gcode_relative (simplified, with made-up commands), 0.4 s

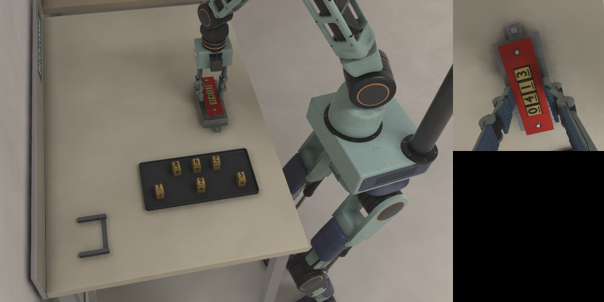R 307 -297 63, 0 -1 -100, -99 13 0, 44. Base. Camera 683 684 1134, -25 -56 -79, -94 34 6

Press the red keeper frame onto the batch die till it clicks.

G91 G1 X0.0 Y0.0 Z0.0 A0.3 B-0.2 C-0.2 S62.1
